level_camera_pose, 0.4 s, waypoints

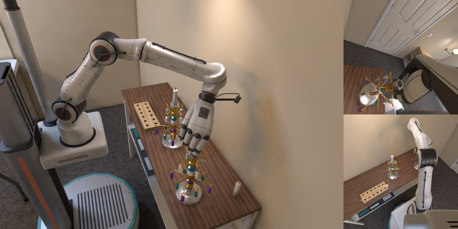R 112 652 639, -20 98 0, -24 -4 -97, 22, tips 21 36 177, 21 97 178, 9 62 104, -14 57 92, -30 55 84. Base. Camera 945, 2 60 80, 100 -3 0
R528663410480598500476496403022t500500500i500500500m500500500r500500500l500500500 B500500500

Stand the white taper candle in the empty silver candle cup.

R530656410481598500477496403022i500499500m499500501r500500502
